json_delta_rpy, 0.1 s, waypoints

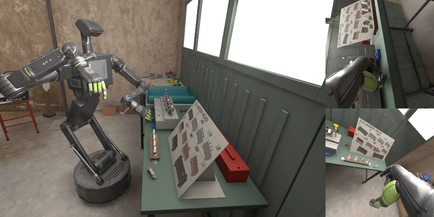R 412 -325 1136, -1 0 -100, 100 1 -1, 53, tips 15 0 124, 15 93 125, 6 44 74, -10 40 66, -21 39 59. L 473 78 838, 37 61 -70, -88 47 -6, 3, tips 15 -33 124, 16 -57 126, 6 -45 63, -10 -42 57, -22 -41 51. Base. Camera 1010 -859 1403, -38 83 -40, 90 43 3

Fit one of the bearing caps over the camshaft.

{"right": {"position": {"x": 0.1, "y": 0.2, "z": 0.2}, "thumb": {"thumb_x": 0.1, "thumb_y": 0.1, "thumb_z": 0.0}, "index": {"index_x": 0.1, "index_y": -0.3, "index_z": -0.1}, "middle": {"middle_x": 0.0, "middle_y": 0.1, "middle_z": -0.1}, "ring": {"ring_x": 0.0, "ring_y": -0.8, "ring_z": -0.7}, "little": {"little_x": -0.7, "little_y": 0.0, "little_z": -0.4}}, "left": {"position": {"x": -7.6, "y": -0.1, "z": -0.1}, "rotation": {"roll": 0.2, "pitch": -0.2, "yaw": -8.4}, "grip": 0.00, "thumb": {"thumb_x": 1.2, "thumb_y": -8.4, "thumb_z": -2.1}, "index": {"index_x": 1.1, "index_y": 7.6, "index_z": -2.4}, "middle": {"middle_x": 0.0, "middle_y": -0.5, "middle_z": -0.2}, "ring": {"ring_x": 0.0, "ring_y": -0.5, "ring_z": -0.5}, "little": {"little_x": 0.8, "little_y": 1.0, "little_z": 0.7}}, "base": {"forward": -0.3, "left": 0.0, "turn_left": 0.0}}
